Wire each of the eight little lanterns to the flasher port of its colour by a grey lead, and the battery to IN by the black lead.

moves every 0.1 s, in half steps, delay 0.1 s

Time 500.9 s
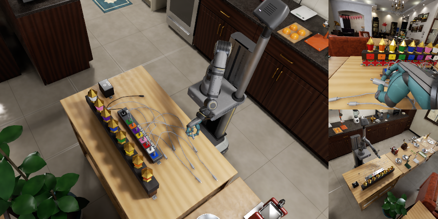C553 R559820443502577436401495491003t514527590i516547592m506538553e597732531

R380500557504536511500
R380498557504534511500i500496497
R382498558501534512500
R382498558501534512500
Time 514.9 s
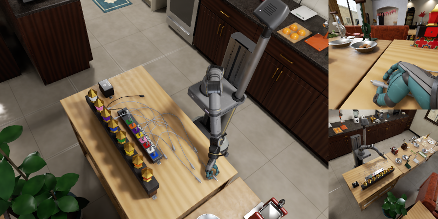C553 R598862398543573446418507444013t514521590i514557592m505537563e588769489

hold
Ri500501500
Rt500502500i500497500
Rt501504500i501495500
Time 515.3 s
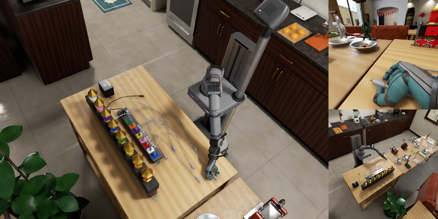C553 R598864398542573446418507444013t514521590i514557591m505537563e588770489

Rt501504500
Rt500504500i500495500
Rt500503500i500495500
hold
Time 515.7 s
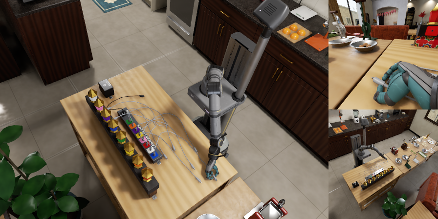C553 R598864398543573446418507444007t515525591i515552591m505537563e588770489

Rt500497500i501495501
Rt500501499i500498499m500500499
Rt501505497i501496497m500500497
Rt501509496i501495496
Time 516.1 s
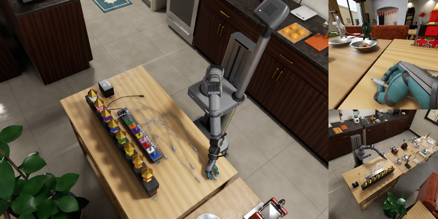C553 R598864398543573446418507444005t514524591i516548592m505537563e588770489

Rt501506497i501496497m500500497
Ri501495498m500500497
hold
Rt500504500i500496499m500500497
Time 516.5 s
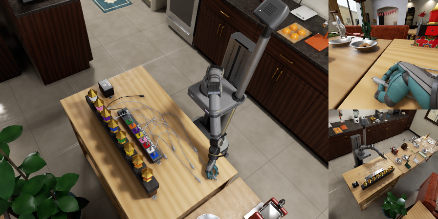C553 R598864398543573446418507444003t515527589i516548591m505537559e588770489

Rt500502500i500497499
Rm500500497
Rt501503499
R499498502m500501498
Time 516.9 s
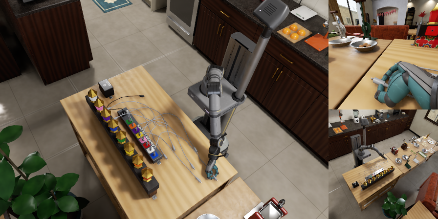C553 R598864398543573446418507444003t514527590i515548591m506537556e588770489

R499488502
R496472503t501505499i501496498
R490448506502504501500
R479428514501508503500
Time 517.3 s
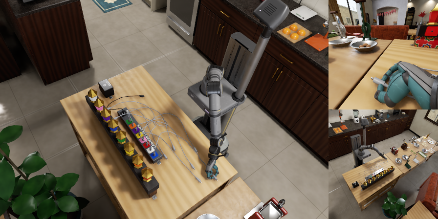C553 R598863398543573446418507444004t515527590i515548591m506538554e588768489

R468406520500514504500
R458392526500518504500
R454382531502520505500i500495497
R449382535502522505500t501506498i501494497m500500499
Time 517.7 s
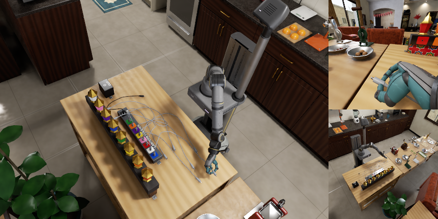C553 R594851400539574445415506448003t515527590i516548592m506538554e592757495

R440388539501524507500t500507497i501493496
R429398545501528507500i502492496
R416416552502532510500t501508496
R406436558502536510500t502509496i502491495
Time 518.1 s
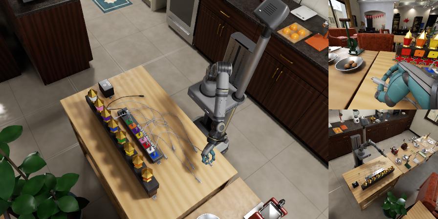C553 R584830406527575440408502461003t514527590i515548591m506538553e598744506

R396458565502538510500
R391474566502538510500
R388486567503538513500
R387494566503538513500t502506498i500493496
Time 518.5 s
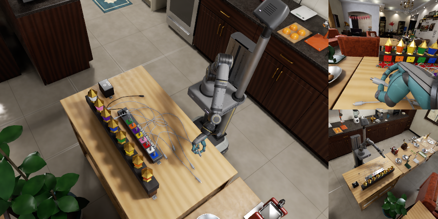C553 R567821416510577437402497482003t514528590i517548592m506538553e598739514

R388498567501538512500t501503499i499496498
R388498567502538510500
R387498569502538510500
R387496566502538510500
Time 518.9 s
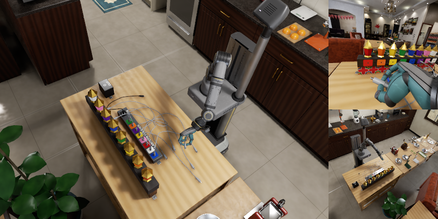C553 R547820428491577437400491503003t515527590i516548592m506538553e596738516

R387496566501538512500e489508490
R387498566501538512500
R388498567501538512500
R388498567501538512500
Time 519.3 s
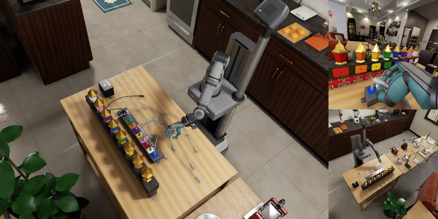C553 R530820437475577441404485522004t515527591i515548592m506538553e593739515

R389498566501538512500
R387498565501538512500
R387498565502538510500t502504499
R387498566502538510500
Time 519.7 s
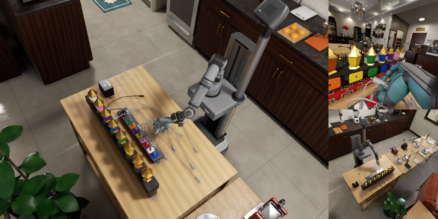C553 R509819450456575450413478545004t515527591i515548592m506538553e589742512

R387498566502538510500
R387498565501538512500
R387500565503538513500
R390504559501538512500
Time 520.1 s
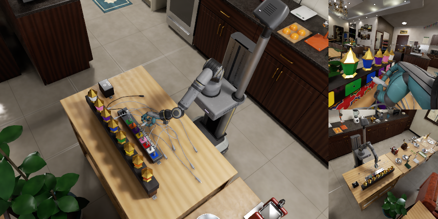C553 R489819461442572463427473563004t516526591i515548592m506538553e582747508

R397520549502532510500
R410540533501526507500
R432558515502516505500t500505498
R451568500t500506497i501494497
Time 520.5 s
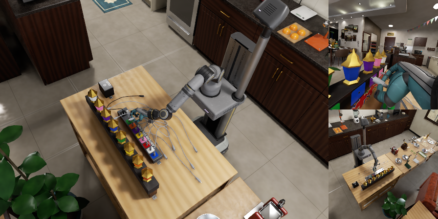C553 R471822470431569476442468575004t516526591i515548592m506538553e572757503

R467568490t500507497i501494496
R472564488t500505499i501496498
R479556488t500504499
R484544492
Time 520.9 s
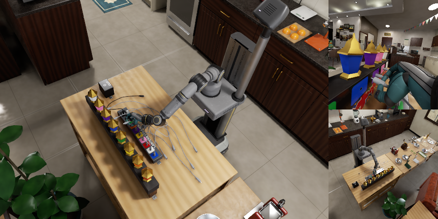C553 R464832470430568479446467577003t515527590i515547591m506538553e566769499

R489530495
R493516496e497520492
R496508498
hold
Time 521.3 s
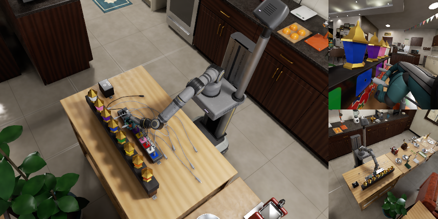C553 R461840468430568479446467577004t515526591i516548592m506538553e563775498

hold
hold
R498502499498498499500
R495504497497496501500
R493508496497492501500
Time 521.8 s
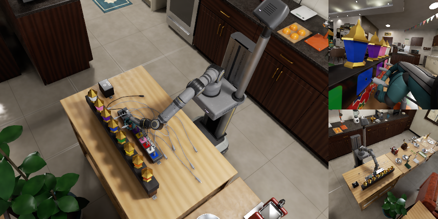C553 R461840468430568479445468577004t515526591i516548592m506538553e564776498

R491508496499492502500
R491506496499492502500
R489502495
R489500495
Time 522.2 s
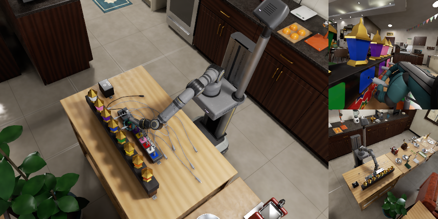C553 R460841467430567475442468575004t515526591i516548592m506538553e563777498

R489498495
R494494495
R497490496
Rt501505498
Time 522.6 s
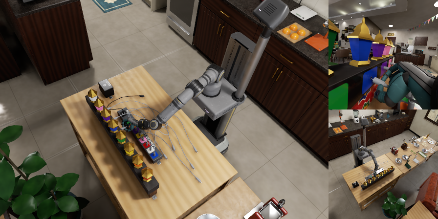C553 R459841466430567474442468575004t515527591i516548592m506538553e562778498

Rt502506498i501494497
Rt502507497i501493496
Rt502508497
Rt502509496i502492495
